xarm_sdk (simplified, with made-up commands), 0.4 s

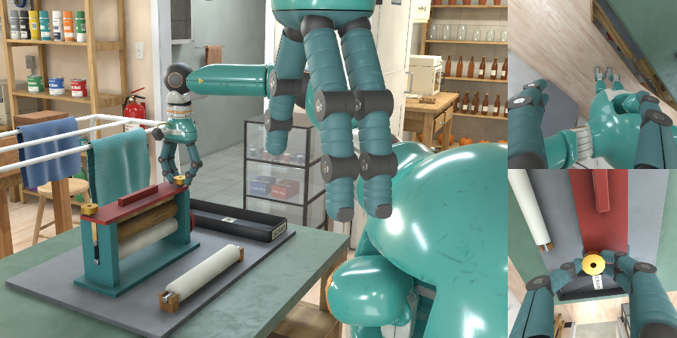R 284 -695 1052, 1 0 -100, 64 -77 0, 23, tips 0 -20 145, 12 19 146, -12 19 146. L 316 195 1325, 0 0 -100, 0 -100 0, 126, tips 0 75 145, 12 -74 147, -12 -74 147. Base. Camera 449 521 1416, -26 -93 -27, -96 27 1
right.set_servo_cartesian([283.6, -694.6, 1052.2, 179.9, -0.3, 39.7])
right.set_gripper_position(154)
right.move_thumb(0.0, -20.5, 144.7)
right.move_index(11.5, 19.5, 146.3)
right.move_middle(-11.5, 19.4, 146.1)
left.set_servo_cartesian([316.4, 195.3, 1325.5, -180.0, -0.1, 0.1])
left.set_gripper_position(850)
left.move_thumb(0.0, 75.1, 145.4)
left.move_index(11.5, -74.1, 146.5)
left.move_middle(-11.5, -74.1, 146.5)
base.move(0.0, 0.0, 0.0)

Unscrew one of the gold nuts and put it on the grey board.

right.set_servo_cartesian([283.6, -694.6, 1054.2, 179.9, -0.3, 38.6])
right.set_gripper_position(151)
right.move_thumb(0.0, -21.7, 144.8)
right.move_index(11.5, 20.6, 146.4)
right.move_middle(-11.5, 20.6, 146.2)
left.set_servo_cartesian([316.4, 195.4, 1325.4, -180.0, -0.1, 0.1])
base.move(-0.2, -0.2, 0.0)
